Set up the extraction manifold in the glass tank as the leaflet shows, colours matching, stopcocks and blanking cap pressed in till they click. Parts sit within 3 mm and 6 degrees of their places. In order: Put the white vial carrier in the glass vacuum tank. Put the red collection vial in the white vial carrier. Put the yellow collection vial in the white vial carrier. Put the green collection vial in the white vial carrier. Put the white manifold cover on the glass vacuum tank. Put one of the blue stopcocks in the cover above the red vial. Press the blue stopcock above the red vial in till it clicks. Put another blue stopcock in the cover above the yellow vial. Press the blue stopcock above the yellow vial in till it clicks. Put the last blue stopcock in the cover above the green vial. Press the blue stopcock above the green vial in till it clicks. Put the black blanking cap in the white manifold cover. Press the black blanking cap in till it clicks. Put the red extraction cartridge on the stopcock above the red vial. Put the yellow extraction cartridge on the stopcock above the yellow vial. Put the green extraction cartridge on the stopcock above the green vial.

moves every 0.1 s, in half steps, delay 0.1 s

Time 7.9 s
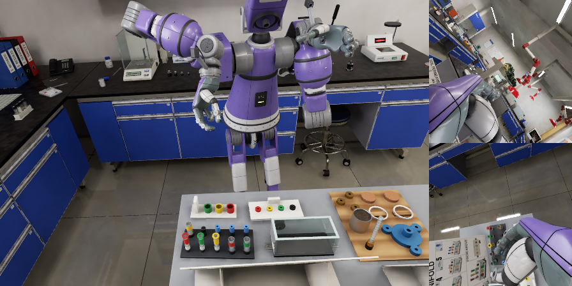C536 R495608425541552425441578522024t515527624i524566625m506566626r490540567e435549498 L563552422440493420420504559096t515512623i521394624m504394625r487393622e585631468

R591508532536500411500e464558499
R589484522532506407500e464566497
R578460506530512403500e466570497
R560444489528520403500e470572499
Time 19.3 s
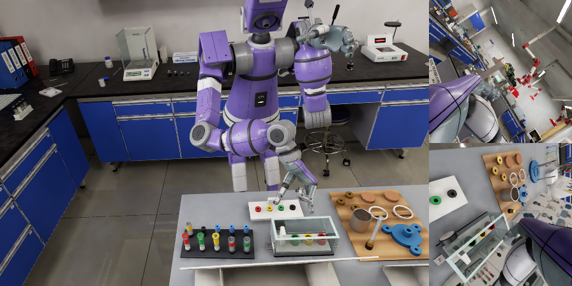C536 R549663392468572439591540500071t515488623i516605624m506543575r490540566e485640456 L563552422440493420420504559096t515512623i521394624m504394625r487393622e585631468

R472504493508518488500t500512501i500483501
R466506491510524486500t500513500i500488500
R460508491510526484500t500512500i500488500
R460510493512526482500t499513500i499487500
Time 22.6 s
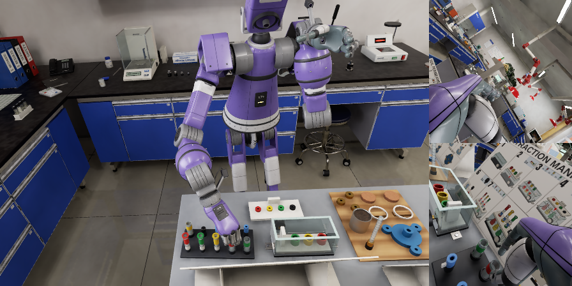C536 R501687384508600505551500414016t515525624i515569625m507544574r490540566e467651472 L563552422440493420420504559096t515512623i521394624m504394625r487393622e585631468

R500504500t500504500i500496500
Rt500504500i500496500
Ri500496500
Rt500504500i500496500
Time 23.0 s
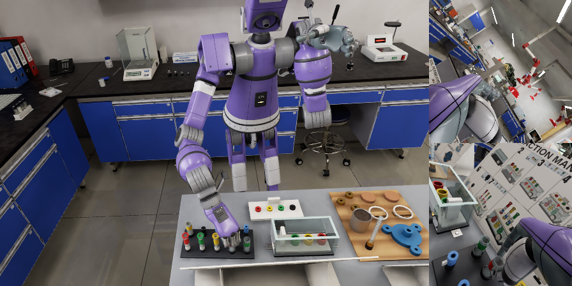C536 R501689384508600504551500414009t515530624i515564625m507544574r490540566e467651473 L563552422440492420420504559096t515512623i521394624m504394625r487393622e585631468

Rt500502499i500497499
Rt501506498i501494498m500499499r500500498
Rt501510497i502490497m500500497r500500497
Rt501511497
R500496500i502490497m500500497r500500497
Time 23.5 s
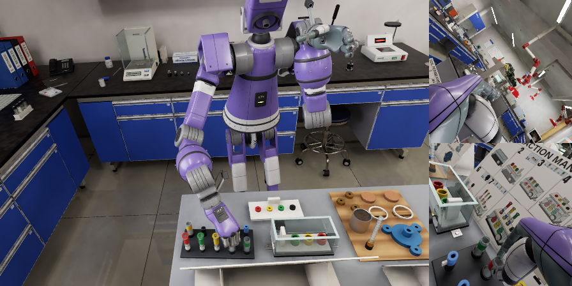C536 R501689384508600504551500414006t515531624i516562625m507544573r490540565e467651473 L563552422440493420420504559096t515512623i521394624m504394625r487393622e585631468

R500480500t501511497i501490497m500500497r500500497
R500458500m500500497
R502432500m500500497r500500497
R508414500
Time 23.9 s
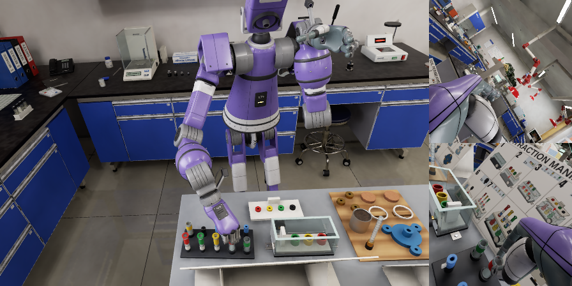C536 R501684384508600504551500414006t515532624i516562625m507544569r490540561e466650472 L563552422440493420420504559096t515512623i521394624m504394625r487393622e585631468

R532414501m500500497r500501497
R560430503
R584452502500498500500
R598472502m500500497r500501498
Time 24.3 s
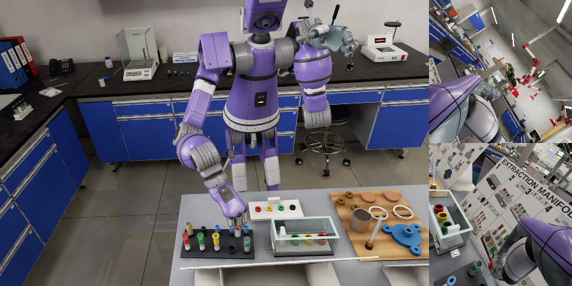C536 R508667384508600504551500414006t515532624i515562625m507544566r490541558e468646467 L563552422440492420420504559096t515512623i521394624m504394625r487393622e585631468

R604490504
R606498504498500498500
R606506504m500501499r500501499
R604508504498498498500
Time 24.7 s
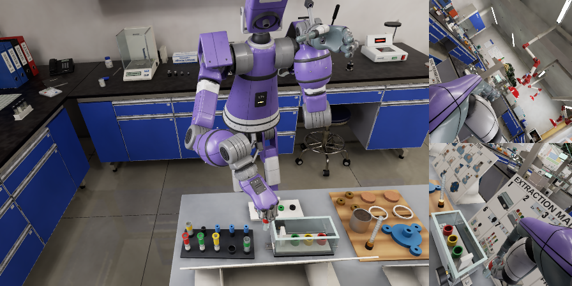C536 R530663385508600504551499414006t515532624i515562625m507544563r490542556e480646462 L563552422441493420420504559096t515512623i521394624m504394625r487393622e585631468

R604508504
R604510504e552488485
R606514506498500500500e542476479
R600518504498500498500e546480485
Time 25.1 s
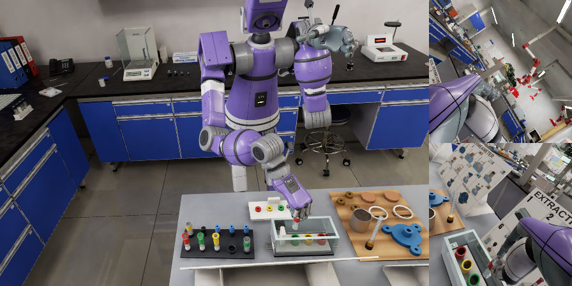C536 R553665386509600503552498415007t515532624i515562625m507545562r490543555e493645459 L563552422441493420420504559096t515512623i521394624m504394625r487393622e585631468

R584530504498500498500e550492497
R564546503
R534548501498500498500
R510542502
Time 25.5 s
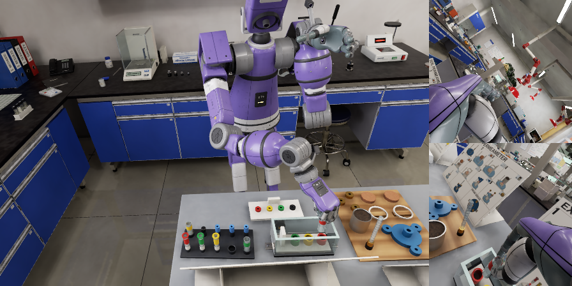C536 R572672386509600502552497415007t515532624i515562625m507545562r490543555e503642458 L563552422441493420420504559096t515512623i521394624m504394625r487393622e585631468

R498526500
hold
hold
R500500500
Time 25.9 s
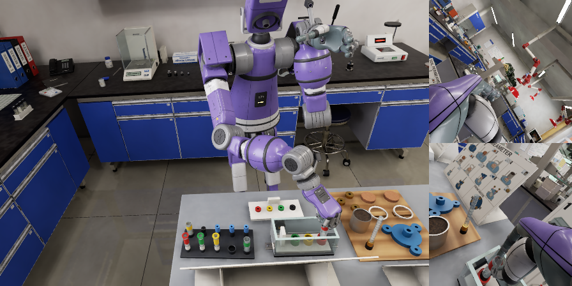C536 R573678387510600502552496415007t515532624i515562625m507545562r490543555e504644459 L563552422440493420420504559096t515512623i521394624m504394625r487393622e585631468

hold
R500504500
R500510500
R500512502
R500512502
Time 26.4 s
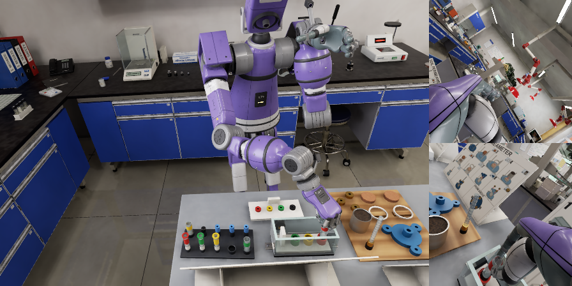C536 R573679387510600502552496415007t515532624i515562625m507545562r490543555e504644459 L563552422440493420420504559096t515512623i521394624m504394625r487393622e585631468

R500512500
R500512500
hold
hold
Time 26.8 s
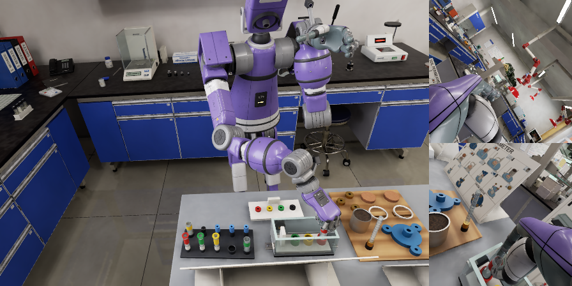C536 R573681387510600502552496415007t515532624i515562625m507545562r490543555e504645460 L563552422440493420420504559096t515512623i521394624m504394625r487393622e585631468

hold
R500508500
R500516500
R500520500
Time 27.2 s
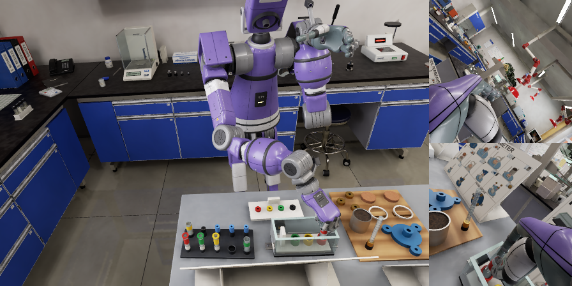C536 R573683387510600502552496415007t515532624i515562625m507545562r490543555e505645460 L563552422440492420420504559096t515512623i521394624m504394625r487393622e585631468

R500518500t500508498i501492498
R500514500t500503499i500497499
R500508500t500499500i500501500
Ri500501500
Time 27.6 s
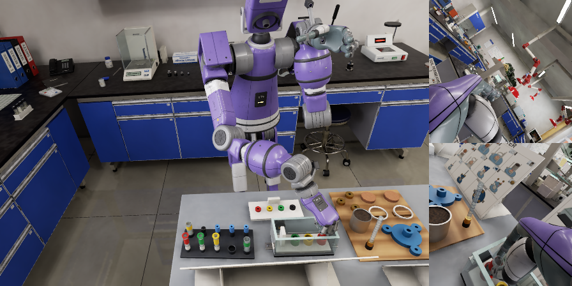C536 R573686387510600502552496415007t515531624i515562625m507545562r490543555e505646461 L563552422440493420420504559096t515512623i521394624m504394625r487393622e585631468

R500502500t500498500i500502500
Rt500498500i500502500
Rt500498500i500502500
R500496500t500498500i500502500m500499502r500499502
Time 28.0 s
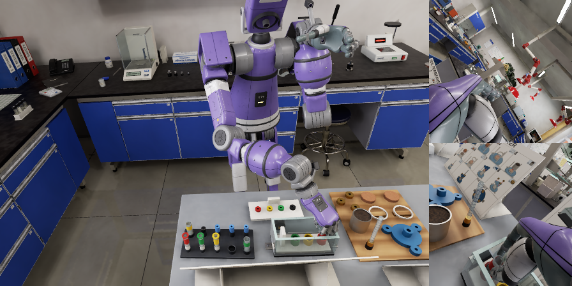C536 R573687387510600502552496415011t515529624i515565625m507545562r490543555e505646461 L563552422440493420420504559096t515512623i521394624m504394625r487393622e585631468

R500476500t500496500i500504500m500499507r500499505
R494456500m499499508r500497506
R466450505502500500500m499499507r500498506
R434454507502500498500m500499504r500499505
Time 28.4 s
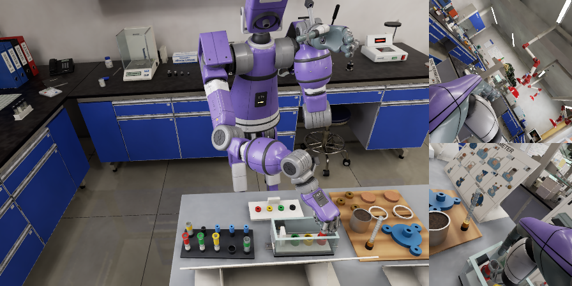C536 R572680387510600501552496415016t515525624i515569625m506544569r490540561e504645460 L563552422440492420420504559096t515512623i521394624m504394625r487393622e585631468

R408470512504500498500m500499503r500500504e414508504
R394488514504500496500m500500502e404508512
R390498514504500496500m500501502
R388500514506500496500r500500501
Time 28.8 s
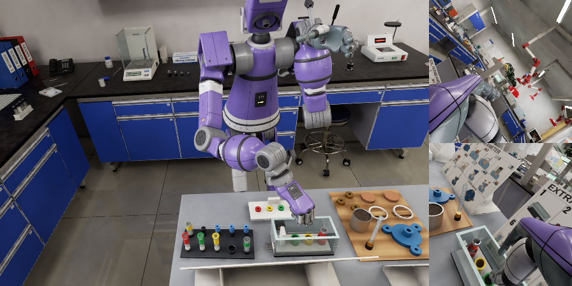C536 R552675390512599503552496414016t515525624i515569625m506543573r490540565e488647462 L563552422440492420420504560096t515512623i521394624m504394625r487393622e585631468

R390506514
R390504514504500496500
R390504514506500496500
R390504514506500496500
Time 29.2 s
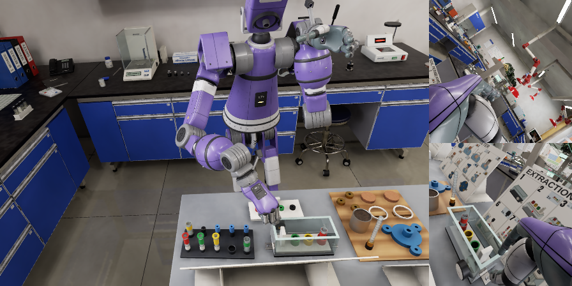C536 R528675393515599506551497414016t515525624i515569625m506544574r490540566e469649469 L563552422440493420420504560096t515512623i521394624m504394625r487393622e585631468

R392504514
R390504514504500498500
R392504514506500496500
R390504514
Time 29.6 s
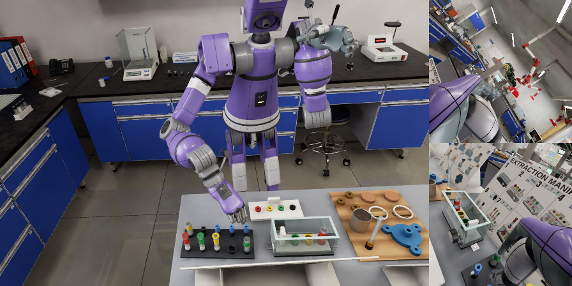C536 R504676396517598509551499414016t515525624i515569625m506544574r490540566e454646477 L563552422440492420420504560096t515512623i521394624m504394625r487393622e585631468

R392504514504500496500
R396504514504500496500
R400506512504500498500
R404508512504500498500
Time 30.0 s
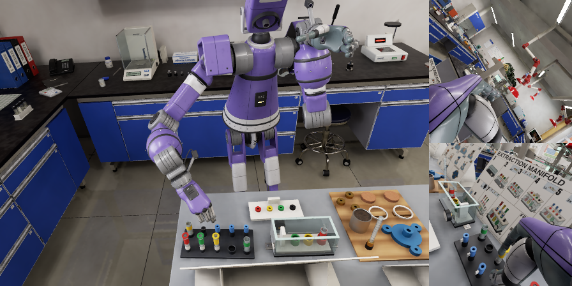C536 R481677400520597511551499414016t515525624i515569625m506544574r490540566e442641484 L563552422440493420420504560096t515512623i521394624m504394625r487393622e585631468

R424508510
R444508507502502498500
R472506505
hold
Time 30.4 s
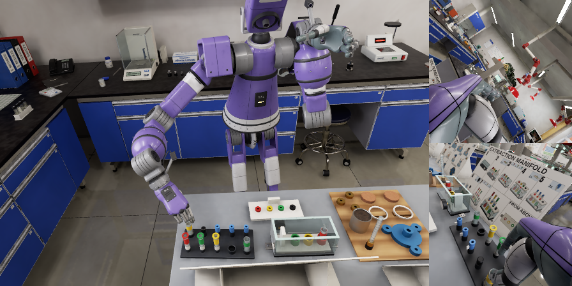C536 R466678402523597513551500414016t515525624i515569625m506544574r490540566e438638488 L563552422440493420420504559096t515512623i521394624m504394625r487393622e585631468

hold
hold
R500520500
R500538500
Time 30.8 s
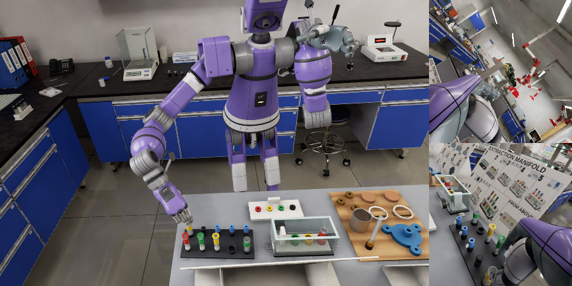C536 R466679402522597513551500414016t515525624i515569625m506544574r490540566e437638488 L563552422440492420420504559096t515512623i521394624m504394625r487393622e585631468

R500544500
R502538500t501502500i500498500
R500526500t501504500i500495500
R500512500t500504500
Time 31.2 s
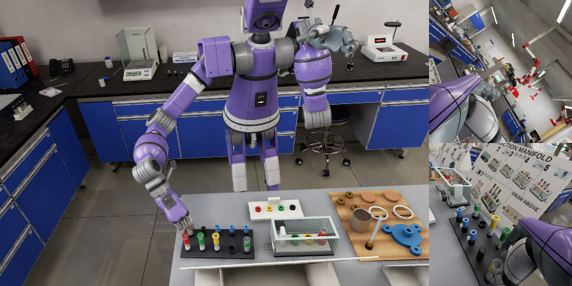C536 R466688402522597513551500414015t515526624i515569625m506544574r490540566e440641488 L563552422440493420420504559096t515512623i521394624m504394625r487393622e585631468

R500504500t500504500i500495500
Rt500503500i500495500
Rt500503500i500495500
Rt500503500i500495500
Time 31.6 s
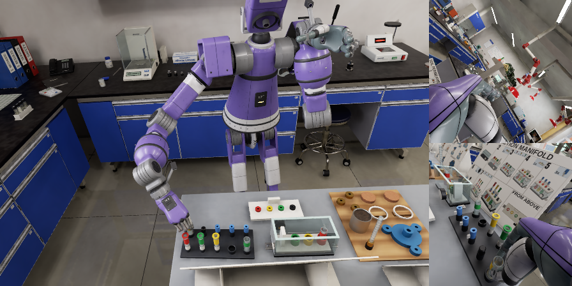C536 R466689402522597513551500414008t515530624i515563626m506544574r490540566e440641488 L563552422440492420420504559096t515512623i521394624m504394625r487393622e585631468

Rt500502499i500497499
Rt500507498i501493497m500500498r500501498
Rt501511497i502489496m500500497r500500497
Ri502490497
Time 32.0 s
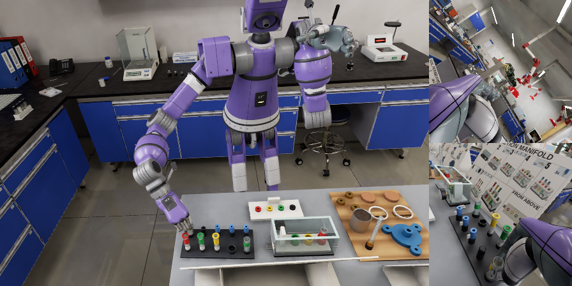C536 R466689402522597513551500414007t515530624i515561625m507544573r490540565e440641488 L563552422440493420420504559096t515512623i521394624m504394625r487393622e585631468

R500496500t501512497m500500497r500500497
R500480500m500500497r500500497
R502458500500498500500t501511497m500500497
R510434498m500500497r500500497
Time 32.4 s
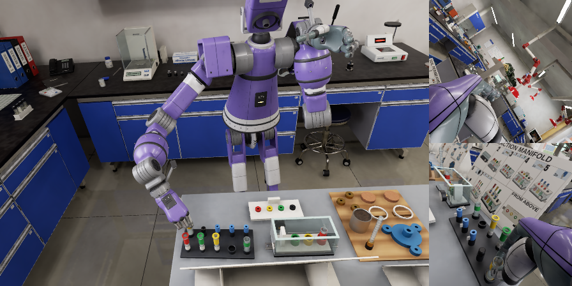C536 R466686402522597513551500414006t515531624i516561625m507544569r490540561e440641488 L563552422440493420420504559096t515512623i521394624m504394625r487393622e585631468

R524418495500496500500
R554428491500492500500m500500497r500501497
R582448486500490500500
R600468484500488498500m500500497r500501498
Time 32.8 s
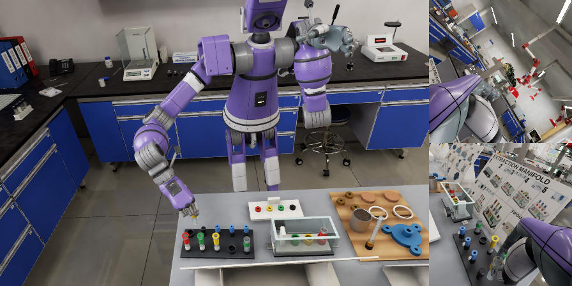C536 R474671400521597514555500416006t515531624i516561625m507544566r490541558e438637485 L563552422440492420420504559096t515512623i521394624m504394625r487393622e585631468

R606478484500486498500
R604484484500486498500
R604488484498486498500t502510497m500501499r500501499
R606490484498486498500
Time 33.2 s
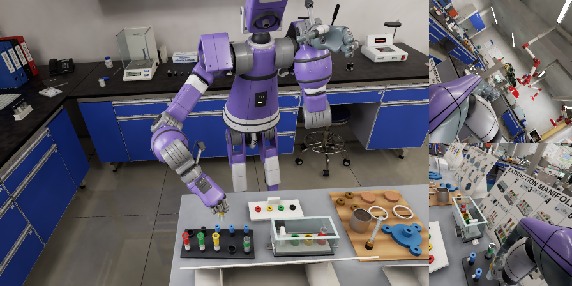C536 R497666397521597516563499422006t515531624i516561625m507544564r490542557e447639476 L563552422441493420420504559096t515512623i521394624m504394625r487393622e585631468

R606492484500486500500
R604490484500486500500
R606490484498486498500
R606490484498486498500
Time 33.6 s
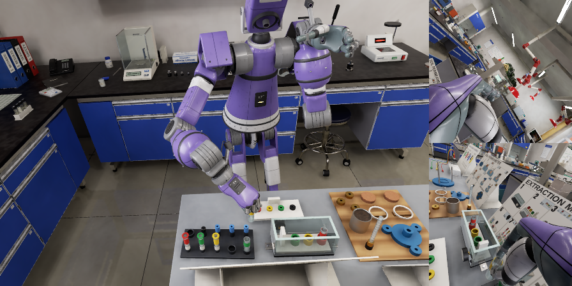C536 R520664393519597518571499430007t516531624i516561625m507545563r490542556e460640465 L563552422441493420420504559096t515512623i521394624m504394625r487393622e585631468

R604492484498486498500
R606494484498486498500
R608498484498486500500
R604504484498488500500
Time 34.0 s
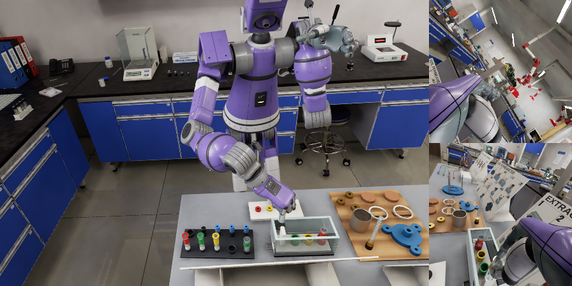C536 R543663390518596519578498438007t516531624i516561625m507545563r490542556e477637456 L563552422441493420420504559096t515512623i521394624m504394625r487393622e585631468

R598516486498488498500
R572542488498490498500
R544566493
R518566498498498500500
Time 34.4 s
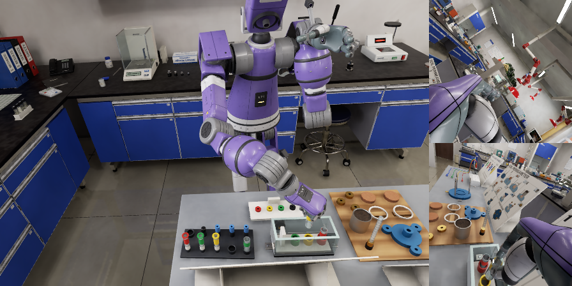C536 R562669387517596520583497445007t516531624i516561625m507545563r490542556e494633451 L563552422441493420420504559096t515512623i521394624m504394625r487393622e585631468

R504552500
R500526500
hold
hold
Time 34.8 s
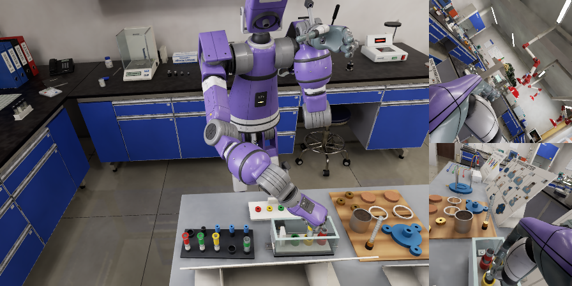C536 R563678387517597520584497445007t516531624i516561625m507545563r490542556e498636453 L563552422440493420420504559096t515512623i521394624m504394625r487393622e585631468

hold
R498506498
R498510498
R500512500
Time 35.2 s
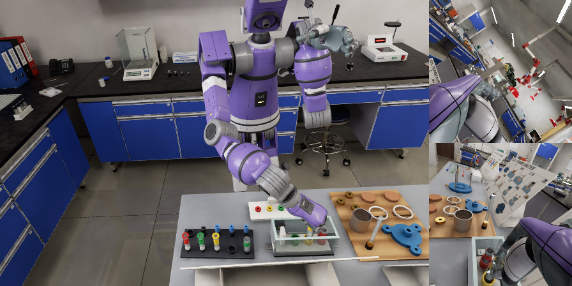C536 R563679387517597519584497445007t516531624i516561625m507545563r490542556e498636453 L563552422440492420420504559096t515512623i521394624m504394625r487393622e585631468

R500512500
R500512500
R500510500
hold
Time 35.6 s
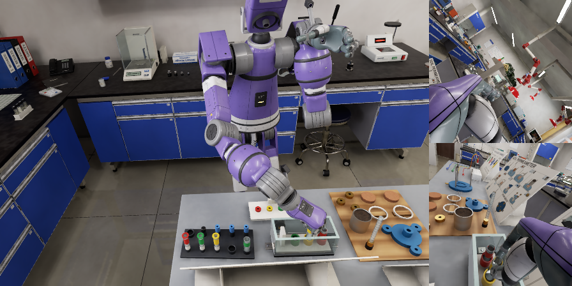C536 R563681387517597519584497445007t516531624i516561625m507545563r490542556e498636453 L563552422440493420420504559096t515512623i521394624m504394625r487393622e585631468

R500502500
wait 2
R500508500
R500516500
R500520500
